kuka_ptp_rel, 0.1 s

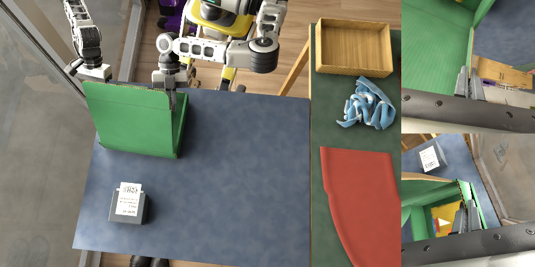R joints 99 49 -83 98 76 -75 44, 569 -206 262, 57 11 -81, 13 -99 -4, 3. L joints 114 11 -104 103 -115 96 115, 503 44 257, 71 30 -64, -41 91 -3, 3. Torso joints 376. Base. Camera 819 286 1220, -27 -12 -96, -39 92 0

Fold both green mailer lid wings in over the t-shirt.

R: PTP_REL {A1 -0.70, A2 1.78, A3 -0.17, A4 3.10, A5 -2.41, A6 1.36, A7 2.04}
R: GRIP(0.1)
L: PTP_REL {A1 -0.10, A2 -0.35, A3 -0.88, A4 2.27, A5 -1.80, A6 0.61, A7 2.42}
L: GRIP(0.0)
